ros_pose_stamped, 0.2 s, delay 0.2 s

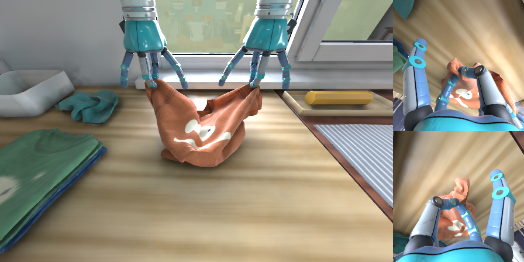R 494 -138 114, -1 -1 -100, -99 12 1, 0, tips 0 -7 120, 75 0 122, 0 4 119, -76 0 122. L 496 105 111, -1 0 -100, 100 -4 -1, 0, tips 0 9 121, 75 0 122, 0 -4 119, -75 0 122. Base. Head 0 42. Camera 161 0 258, 74 0 -67, 0 -100 0
right_pose: {position: {x: 0.4939, y: -0.1376, z: 0.1137}, orientation: {x: 0.662, y: -0.750, z: -0.002, w: 0.007}}
right_gripper: {position: 0.0000}
right_thumb: {thumb_x: 0.0000, thumb_y: -0.0074, thumb_z: 0.1202}
right_index: {index_x: 0.0748, index_y: 0.0000, index_z: 0.1219}
right_middle: {middle_x: 0.0000, middle_y: 0.0040, middle_z: 0.1186}
right_ring: {ring_x: -0.0757, ring_y: 0.0000, ring_z: 0.1219}
left_pose: {position: {x: 0.4965, y: 0.1053, z: 0.1110}, orientation: {x: -0.722, y: -0.692, z: 0.003, w: 0.006}}
left_gripper: {position: 0.0000}
left_thumb: {thumb_x: 0.0000, thumb_y: 0.0086, thumb_z: 0.1211}
left_index: {index_x: 0.0752, index_y: 0.0000, index_z: 0.1221}
left_middle: {middle_x: 0.0000, middle_y: -0.0043, middle_z: 0.1188}
left_ring: {ring_x: -0.0753, ring_y: 0.0000, ring_z: 0.1217}
base: {forward: 0.0000, left: 0.0000, turn_left: 0.000}
head: {pan: 0.002, tilt: 0.734}

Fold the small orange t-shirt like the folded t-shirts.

right_pose: {position: {x: 0.4910, y: -0.1541, z: 0.1599}, orientation: {x: 0.695, y: -0.719, z: 0.000, w: 0.004}}
right_thumb: {thumb_x: 0.0000, thumb_y: 0.0161, thumb_z: 0.1008}
right_index: {index_x: 0.0754, index_y: 0.0000, index_z: 0.1219}
right_middle: {middle_x: 0.0000, middle_y: -0.0265, middle_z: 0.0887}
right_ring: {ring_x: -0.0764, ring_y: 0.0000, ring_z: 0.1215}
left_pose: {position: {x: 0.4931, y: 0.1136, z: 0.1575}, orientation: {x: -0.710, y: -0.705, z: 0.002, w: 0.004}}
left_thumb: {thumb_x: 0.0000, thumb_y: -0.0162, thumb_z: 0.1002}
left_index: {index_x: 0.0755, index_y: 0.0000, index_z: 0.1217}
left_middle: {middle_x: 0.0000, middle_y: 0.0266, middle_z: 0.0884}
left_ring: {ring_x: -0.0754, ring_y: 0.0000, ring_z: 0.1216}
head: {pan: 0.000, tilt: 0.734}
